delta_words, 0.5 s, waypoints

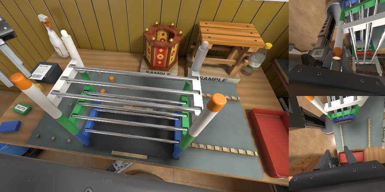R 338 195 191, -15 98 -11, 7 12 99, 44. L -278 223 211, 45 79 -40, 67 0 74, 26. Base. Head 9 54. Camera 717, 0 81 58, 100 0 0

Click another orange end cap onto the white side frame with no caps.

R down 1 away 1 tipaway 0 L down 13 near 1 tipaway 0 close 26 B500500500
